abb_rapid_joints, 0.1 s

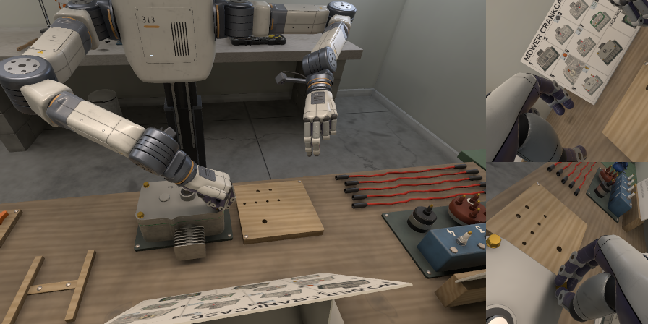R joints 80 11 -97 68 112 -47 -47, 563 98 116, 0 5 -100, -3 100 5, 0, tips 15 41 122, 24 55 124, 6 56 124, -10 40 58, -21 40 53. L joints 88 93 -99 127 51 -34 24, 489 359 219, 32 10 -94, -86 44 -25, 50, tips 15 -15 124, 24 -79 126, 6 -79 125, -10 -40 66, -21 -39 60. Torso joints 784. Base. Camera 991 80 604, -76 14 -63, 16 99 3
T_ROB_R: MoveAbsJ [79.7,10.7,-96.6,68.0,112.0,-47.5,-46.8], vmax, fine, tool0;
T_ROB_R: g_MoveTo 0.0;
T_ROB_R: Set_thumb [15.2,40.9,122.2];
T_ROB_R: Set_index [23.7,54.8,124.4];
T_ROB_R: Set_middle [5.9,56.2,124.0];
T_ROB_R: Set_ring [-9.7,39.8,58.1];
T_ROB_R: Set_little [-21.5,39.9,53.3];
T_ROB_L: MoveAbsJ [87.8,92.7,-99.1,127.2,51.5,-34.2,24.2], vmax, fine, tool0;
T_ROB_L: g_MoveTo 49.7;
T_ROB_L: Set_thumb [14.6,-14.6,124.4];
T_ROB_L: Set_index [23.5,-79.3,125.6];
T_ROB_L: Set_middle [6.1,-79.3,125.4];
T_ROB_L: Set_ring [-9.6,-40.4,66.0];
T_ROB_L: Set_little [-21.3,-39.2,59.5];
Set_torso [784.1];
Set_base [0.0,0.0,0.0];

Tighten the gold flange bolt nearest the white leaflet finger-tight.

T_ROB_R: MoveAbsJ [86.3,12.2,-108.1,77.2,101.7,-32.2,-16.6], vmax, fine, tool0;
T_ROB_R: Set_thumb [15.8,44.3,121.4];
T_ROB_R: Set_index [22.8,53.2,124.3];
T_ROB_R: Set_middle [6.3,55.5,123.8];
T_ROB_R: Set_ring [-10.4,40.4,57.3];
T_ROB_R: Set_little [-21.1,40.5,51.9];
T_ROB_L: MoveAbsJ [87.7,92.5,-99.1,126.8,51.8,-34.0,23.9], vmax, fine, tool0;
T_ROB_L: g_MoveTo 49.8;
T_ROB_L: Set_thumb [14.6,-14.7,124.4];
T_ROB_L: Set_index [23.5,-79.5,125.6];
T_ROB_L: Set_middle [6.0,-79.8,125.3];
T_ROB_L: Set_ring [-9.9,-40.1,65.4];
T_ROB_L: Set_little [-21.1,-39.0,59.5];
Set_base [0.0,0.1,0.0];
